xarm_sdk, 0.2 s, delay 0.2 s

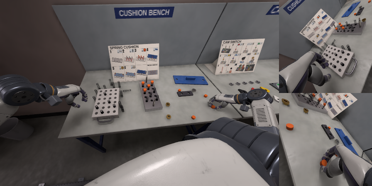R 229 -669 16, 0 0 -100, 97 25 0, 16, tips 15 32 124, 24 63 126, 7 61 125, -10 40 59, -21 40 53. L 493 127 192, 0 0 -100, -70 72 0, 25, tips 15 -27 124, 24 -67 125, 6 -67 126, -10 -40 66, -21 -39 59. Base. Camera 121 -32 586, 59 -27 -76, -41 -91 0
right.set_servo_cartesian([228.5, -668.7, 15.6, -179.7, 0.0, 104.7])
right.set_gripper_position(138)
right.move_thumb(15.1, 31.5, 124.4)
right.move_index(23.6, 62.8, 125.5)
right.move_middle(6.7, 61.4, 125.5)
right.move_ring(-9.7, 40.0, 58.6)
right.move_little(-21.3, 40.0, 53.1)
left.set_servo_cartesian([493.3, 127.2, 192.5, -180.0, -0.2, -136.0])
left.set_gripper_position(223)
left.move_thumb(14.9, -26.9, 124.4)
left.move_index(23.6, -67.2, 125.1)
left.move_middle(6.0, -67.0, 125.6)
left.move_ring(-10.2, -40.2, 65.7)
left.move_little(-21.1, -39.4, 59.2)
base.move(0.0, 0.0, 0.0)

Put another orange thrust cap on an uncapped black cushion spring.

right.set_servo_cartesian([240.1, -647.7, 52.4, -179.5, -0.2, 107.0])
right.set_gripper_position(9)
right.move_thumb(16.1, 41.7, 122.3)
right.move_index(22.8, 58.7, 124.2)
right.move_middle(6.3, 56.5, 124.0)
right.move_ring(-9.7, 41.3, 57.1)
right.move_little(-21.3, 41.2, 51.6)
left.set_servo_cartesian([493.3, 127.0, 192.4, -180.0, -0.2, -136.0])
left.set_gripper_position(227)
left.move_thumb(15.0, -27.0, 124.4)
left.move_index(23.5, -67.1, 125.1)
left.move_ring(-10.3, -40.0, 65.7)
left.move_little(-21.5, -39.4, 58.5)
